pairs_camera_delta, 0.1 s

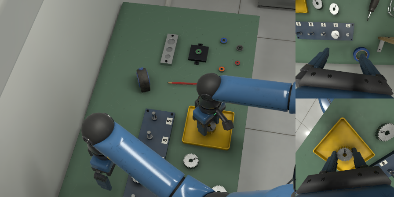R 193 85 1439, 10 52 85, -72 62 -30, 47. L -90 185 1205, 9 52 85, -37 81 -46, 94. Camera 1315, -9 -52 -85

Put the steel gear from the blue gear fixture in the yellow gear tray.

R: position x=+1 y=+5 z=+8 rotation rx=+0.2 ry=-0.1 rz=+0.1 grip=-10 | L: position x=+0 y=+0 z=+0
